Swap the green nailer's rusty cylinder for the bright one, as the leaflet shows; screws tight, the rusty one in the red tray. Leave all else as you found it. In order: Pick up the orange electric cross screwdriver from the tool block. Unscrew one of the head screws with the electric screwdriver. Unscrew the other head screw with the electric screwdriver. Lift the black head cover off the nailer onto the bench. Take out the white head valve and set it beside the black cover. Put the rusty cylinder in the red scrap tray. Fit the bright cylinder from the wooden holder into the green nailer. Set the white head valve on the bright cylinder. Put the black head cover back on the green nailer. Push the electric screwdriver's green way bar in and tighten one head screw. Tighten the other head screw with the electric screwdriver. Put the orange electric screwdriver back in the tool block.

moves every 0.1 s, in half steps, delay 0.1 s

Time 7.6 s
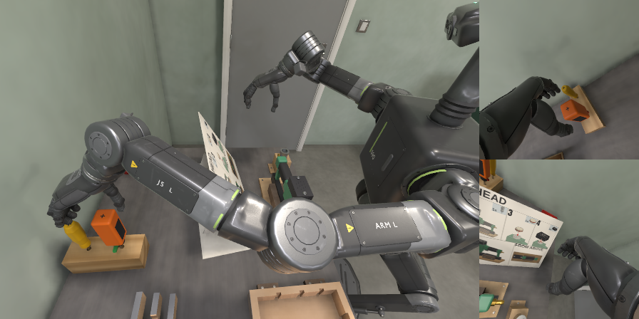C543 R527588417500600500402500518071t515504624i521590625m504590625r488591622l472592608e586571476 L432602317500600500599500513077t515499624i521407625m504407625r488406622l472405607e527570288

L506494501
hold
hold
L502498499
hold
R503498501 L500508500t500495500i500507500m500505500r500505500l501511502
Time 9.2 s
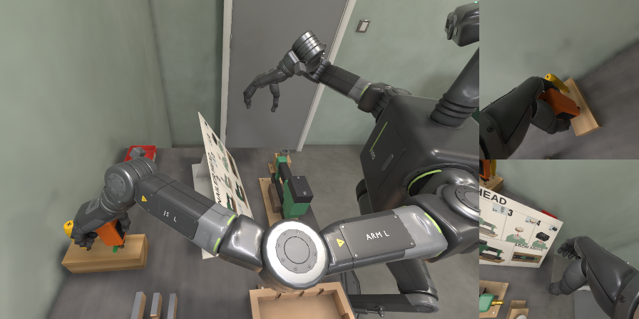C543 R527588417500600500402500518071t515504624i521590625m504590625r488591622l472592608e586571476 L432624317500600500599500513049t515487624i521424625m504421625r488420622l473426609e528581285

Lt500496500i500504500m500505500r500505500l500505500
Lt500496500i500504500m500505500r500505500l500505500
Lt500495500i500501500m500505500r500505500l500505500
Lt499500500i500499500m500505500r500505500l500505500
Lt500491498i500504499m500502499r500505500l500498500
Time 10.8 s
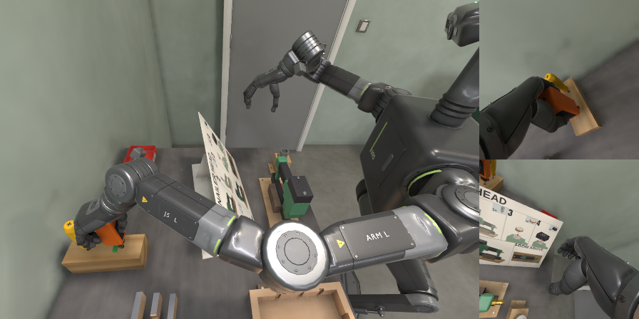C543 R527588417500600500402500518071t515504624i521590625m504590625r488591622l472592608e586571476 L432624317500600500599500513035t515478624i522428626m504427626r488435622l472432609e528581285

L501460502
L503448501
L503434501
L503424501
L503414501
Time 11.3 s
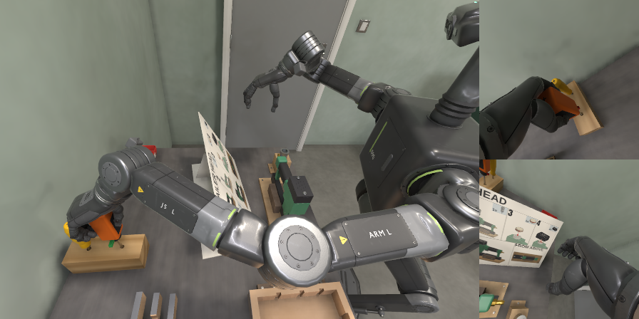C543 R527588417500600500402500518071t515504624i521590625m504590625r488591622l472592608e586571476 L432615317500600501599500513035t515478624i522428626m504427626r488435622l472432609e528576286

L507410503
L527416516498506501500
L547430529498512501500
L563434538500516500500e512476463
L568428542500518500500
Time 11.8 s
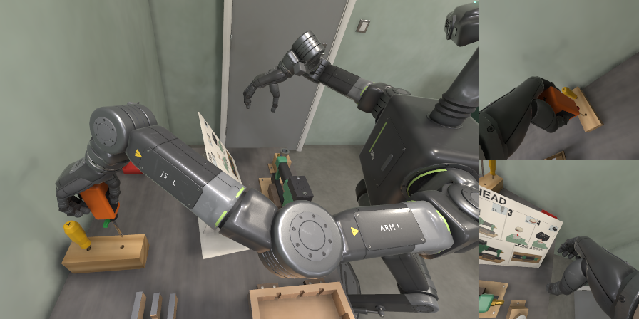C543 R527588417500600500402500518071t515504624i521590625m504590625r488591622l472592608e586571476 L436595320499600500600501509035t515478624i522428626m504427626r488435622l472432609e528568285

L570426545499518498500
L571426547499518498500
L570426548502520499500
L570426545502520499500
L569426543500518500500
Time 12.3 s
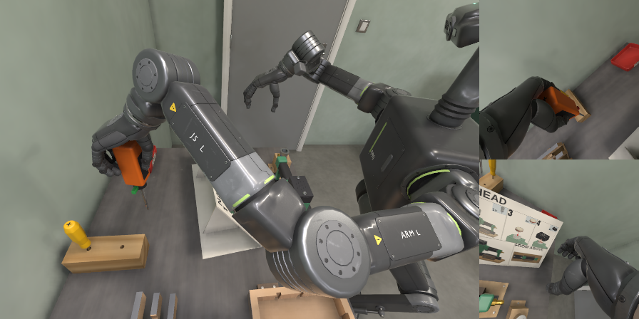C543 R527588417500600500402500518071t515504624i521590625m504590625r488591622l472592608e586572476 L453577331499600500600501493035t515478624i522428626m504427626r488435622l472432609e531561279

L570426545500520500500
L571428547499524498500
L572432548499528498500e508468509
L576440551500530500500e507468510
L580450548502530499500
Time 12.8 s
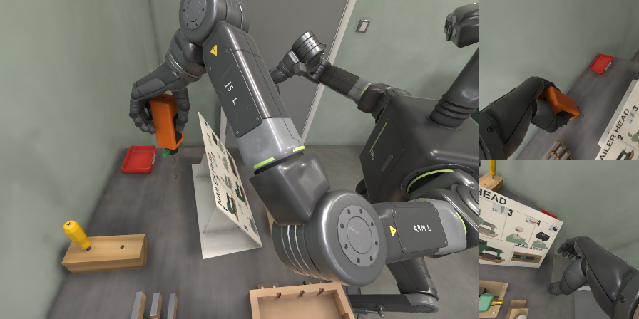C543 R527588417500600500402500518071t515504624i521590625m504590625r488591622l472592608e586571476 L473558344499600499595501470035t515478624i522428626m504427626r488435622l472432609e532552281

L586466554502526499500
L588480557500520500500
L587498556499518498500
L583510553499516498500
L574520547502514499500
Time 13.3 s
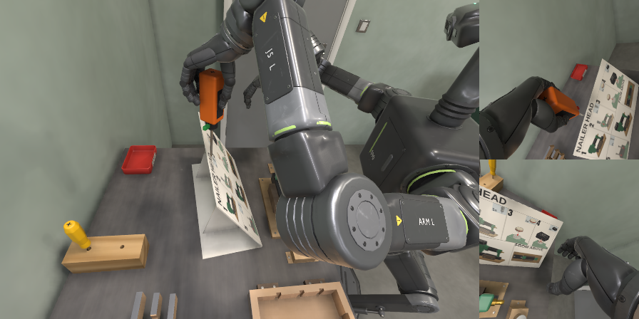C543 R527588417500600500402500518071t515504624i521590625m504590625r488591622l472592608e586572476 L493553357499600499588501453035t515478624i522428626m504427626r488435622l472432609e532550284

L561524539502512499500
L551524531500510500500e496508505
L541522523500508500500e498504504
L525510512
L509502503499502498500
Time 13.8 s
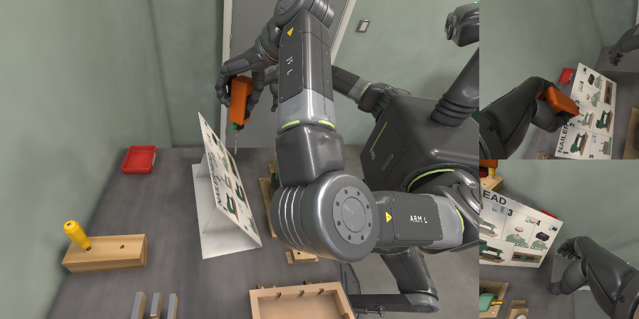C543 R527587417500600500402500518071t515504624i521590625m504590625r488591622l472592608e586571476 L508559367499600500583501444035t515478624i522428626m504427626r488435622l472432609e531552286

hold
hold
Lt505460484m501516494
hold
L502496496
hold
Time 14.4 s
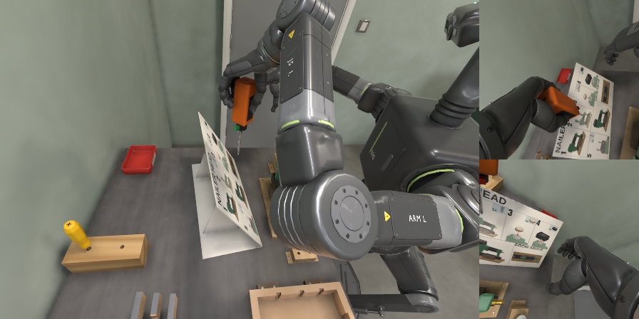C543 R527588417500600500402500518071t515504624i521590625m504590625r488591622l472592608e586572476 L509560368500600499582500443035t516478624i522428626m504427625r488435622l472432609e531552287

hold
hold
B497498503
B489492510
B477485521
L514492503501500502500 B466477531
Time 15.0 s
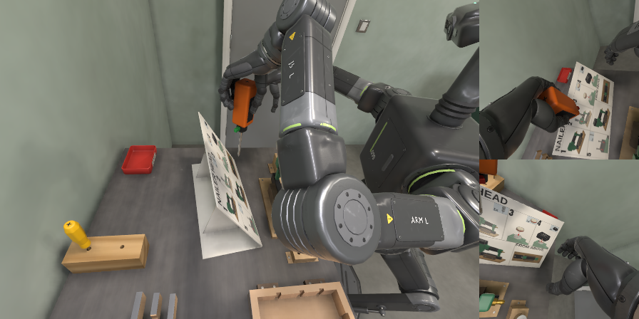C543 R527588416500600500401500516071t515504624i521590625m504590625r488591622l472592608e586572477 L509561367500600499583499444035t516478624i522428626m504427625r488435622l472432609e534552286

L517490503 B458470540
B453467544
B452466545
B453466544
B458470540
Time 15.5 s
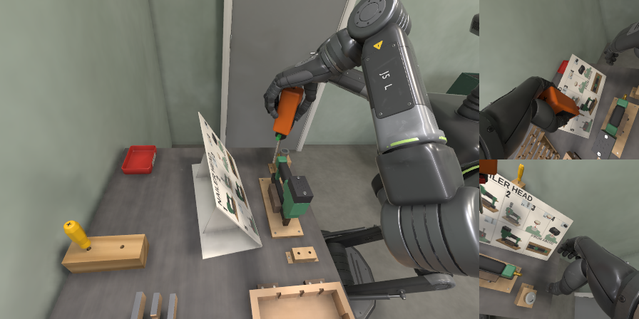C543 R547587412499600500400499502071t515504624i521590625m504590625r488591622l472592608e595571480 L537560360499600500590501457035t516478624i522428626m504427625r488435622l472432609e571552283

B465476533
B476483524
B488491512
hold
hold
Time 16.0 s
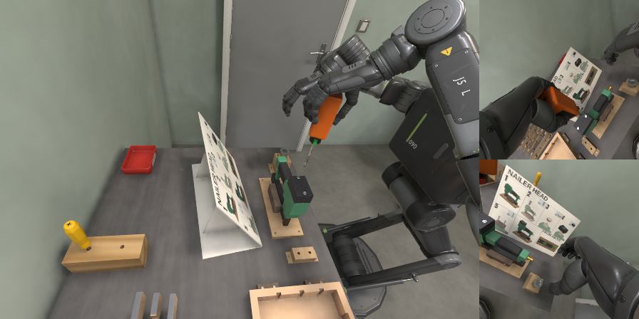C543 R560587411499600500400499491071t515504624i521590625m504590625r488591622l472592608e600572483 L556559358499600499594501467035t516478624i522428626m504427625r488435622l472432609e598553285

hold
hold
hold
hold
hold
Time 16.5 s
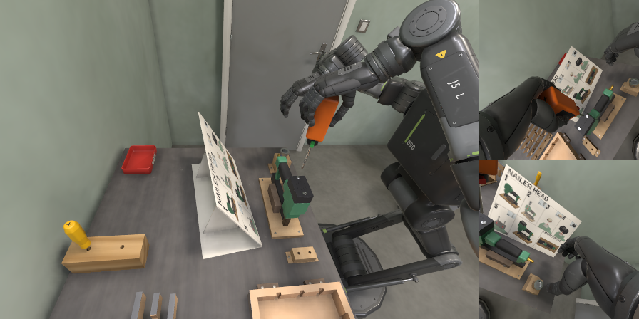C543 R559587410500600500400500491071t515504624i521590625m504590625r488591622l472592608e600571483 L554560358500600500594500467035t516478624i522428626m504427625r488435622l472432609e597552285

Li498526491
hold
hold
L504512499
L504526499
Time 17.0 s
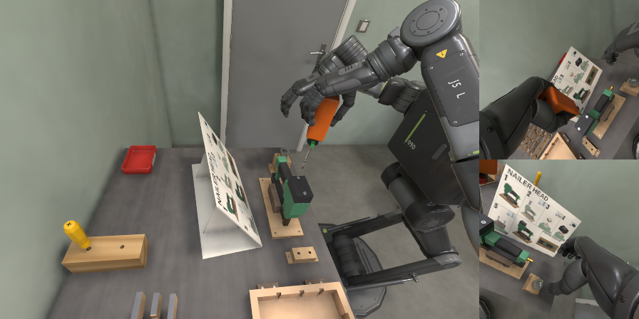C543 R559588410500600500400500491071t515504624i521590625m504590625r488591622l472592608e600572483 L554560358500600500594500467035t516478624i520428625m504427625r488435622l472432609e597552285

L502534499
L499526498
L502514499502502499500
hold
hold
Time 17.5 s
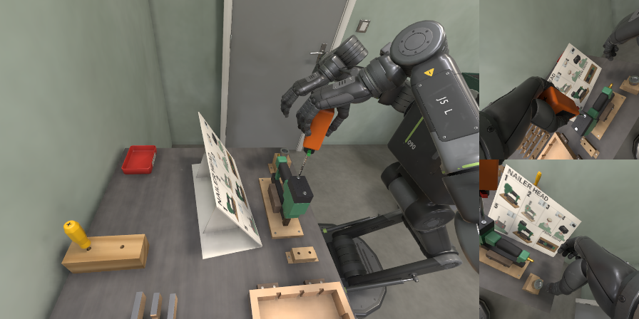C543 R559588410500600500400500491071t515504624i521590625m504590625r488591622l472592608e600572483 L554567357500600500594500466035t516478624i520428625m504428625r488435622l472432609e597557283

L503496501
hold
L502500499
L501504497
L501508497
L502510499
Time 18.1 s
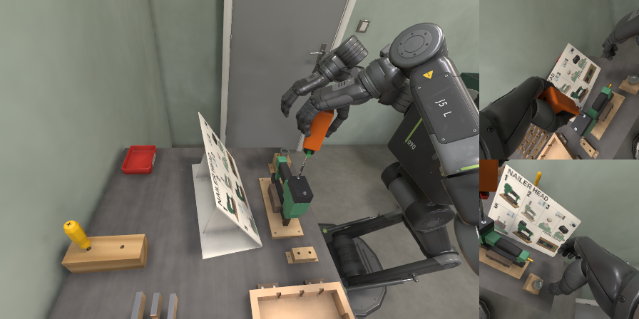C543 R559588410500600500400500491071t515504624i521590625m504590625r488591622l472592608e600572483 L554569357500600500594500466035t516478624i520428625m504428625r488435622l472432609e597558282

L503510501
L503510501
L502512499
hold
hold
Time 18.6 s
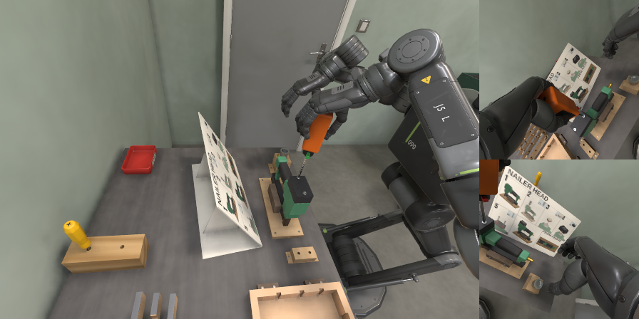C543 R559587410500600500400500491071t515504624i521590625m504590625r488591622l472592608e600572483 L554570357499600501594501466035t516478624i520428625m504428625r488435622l472432609e597559282

hold
hold
hold
hold
Lt503460484m501515495
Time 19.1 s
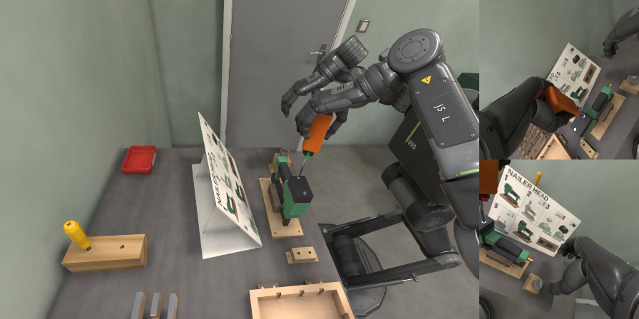C543 R559588410500600500400500491071t515504624i521590625m504590625r488591622l472592608e600572483 L554570357499600501594501466035t516478624i520428625m504428625r488435622l472432609e597559282

L502510499
hold
hold
hold
hold
